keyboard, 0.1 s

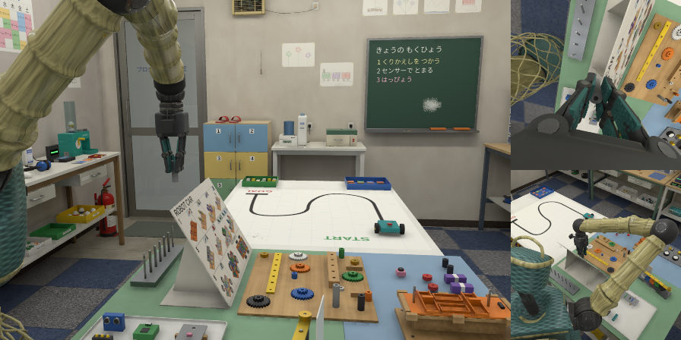R -226 209 1205, 1 100 0, 99 -1 -13, 12. Base. Camera 1309, 0 18 98, 100 1 0

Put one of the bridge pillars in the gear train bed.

> a23 f11 w4 x12
